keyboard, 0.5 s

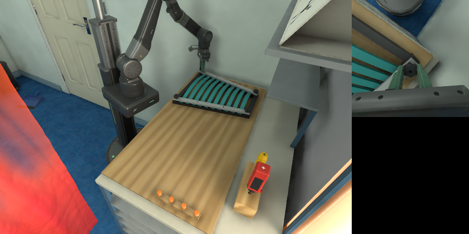R 186 683 1262, 1 100 0, -19 0 98, 28. Base. Camera 745, 1 67 74, 100 -1 0

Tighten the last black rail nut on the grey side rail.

> e53 z15
